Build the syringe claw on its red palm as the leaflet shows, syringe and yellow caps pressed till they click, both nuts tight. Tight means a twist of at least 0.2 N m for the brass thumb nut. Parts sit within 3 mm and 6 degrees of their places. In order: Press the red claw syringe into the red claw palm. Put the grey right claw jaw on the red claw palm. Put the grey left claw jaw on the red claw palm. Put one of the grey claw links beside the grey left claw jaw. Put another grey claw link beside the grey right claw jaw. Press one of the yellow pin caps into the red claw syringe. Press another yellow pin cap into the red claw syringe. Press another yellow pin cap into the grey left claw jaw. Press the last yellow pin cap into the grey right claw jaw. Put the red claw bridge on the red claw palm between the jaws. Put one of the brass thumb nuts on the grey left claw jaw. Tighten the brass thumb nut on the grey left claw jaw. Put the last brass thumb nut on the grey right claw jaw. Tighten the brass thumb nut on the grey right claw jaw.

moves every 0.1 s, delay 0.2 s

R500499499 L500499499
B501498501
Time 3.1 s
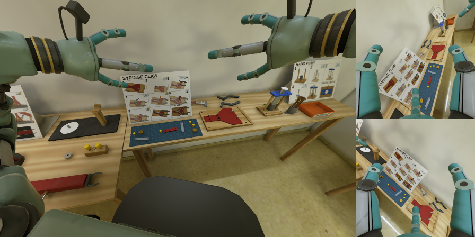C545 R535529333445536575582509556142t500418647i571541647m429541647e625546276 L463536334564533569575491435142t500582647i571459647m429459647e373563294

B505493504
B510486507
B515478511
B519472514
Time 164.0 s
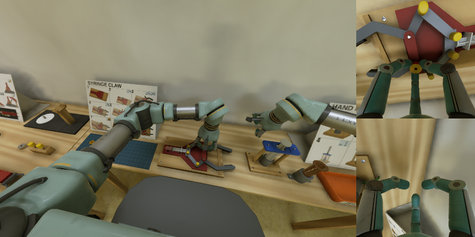C545 R600619347515589542554457572029t500478633i519511632m481511633e631556265 L531635328500600500401500485020t500518646i515491646m485490646e461581325

L499498499500559500500t500488495i485510491m516511491
L499498499500563499500t500490496i488509493m514509493e500486503
L498498500500563500500t500488495i487510492m515509492
L498498500500563500500t500487494i485511491m516509491
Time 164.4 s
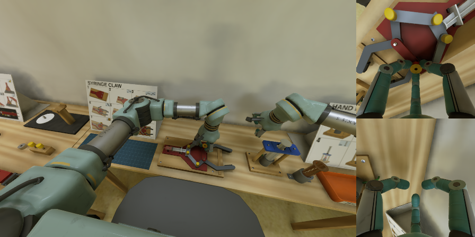C545 R600619347515589542554457572029t500478633i519511632m481511633e631556265 L531635328500600500413500550019t500518646i514491646m485492646e461575326

L499498500500563500500m517510490
L499498500500563500500t500488494i486511491m516510490
L499498500500563500500i486511492m515510491
L499498499500563500500t500489495i487511492
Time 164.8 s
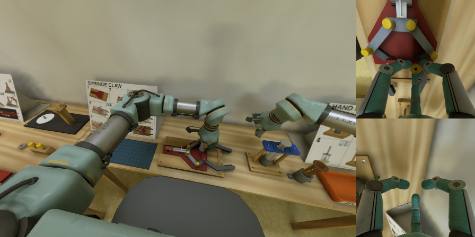C545 R600619347515589542554457572029t500478633i519511632m481511633e631556265 L531635328500600500479500598019t500518646i514491646m485491646e461568327

L499498499500563500500m514509492
L499498500500563500500
L499498500500563500500
L499498500500563500500
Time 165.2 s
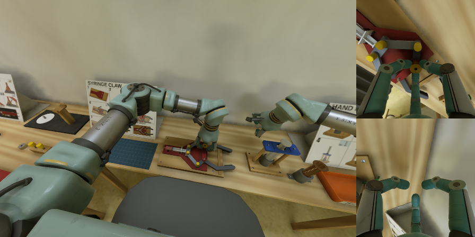C545 R600620347515589542554457572029t500478633i519511632m481511633e632556265 L531635328499600500558500582019t500518646i515491646m485491646e462562328

L499498499500563500500e503490500
L500498499500563500500i488511493
L500498499499563500500
L500498499499563500500
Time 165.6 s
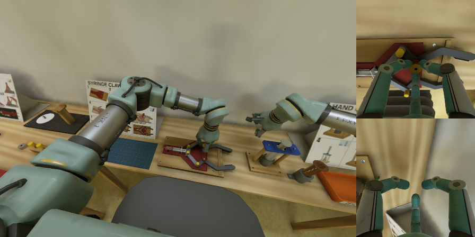C545 R600619347515589542554457572029t500478633i519511632m481511633e632556265 L531634328500600501599500513019t500518646i515491646m485491646e463556328

L499498499500563500500
L499498499500563500500t500490495m513509493
L499498499500563500500
L499498499500563500500i489510493m512509493
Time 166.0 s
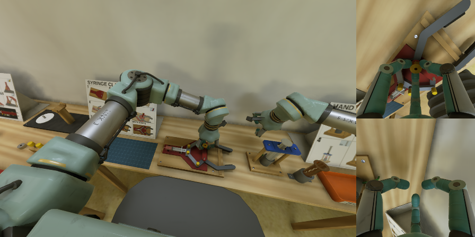C545 R600619347515589542554457572029t500478633i519511632m481511633e632556265 L531634328499600500576501435019t500518646i515491646m485491646e465552327

L499498498500563500500
L499498498499563500500m513508493
L499498498499563500500t500489495
L499498498500563500500t500492496i491508494m510507494
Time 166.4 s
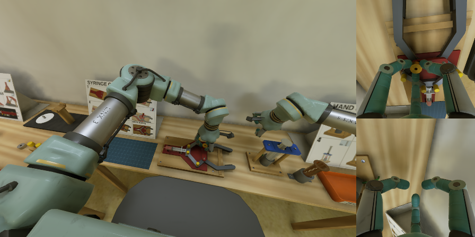C545 R600619347515589542554457572029t500478633i519511632m481511633e632556265 L531634328500600500504500400019t500518646i515491646m485491646e466548326

L499498498500563500500t500497499i497503499m504502499
L499498499500559500500t500501500i501500500m499500500
L499498499500540500500t500502500i502499500m498499500
Lt500503500i503499500m498498500
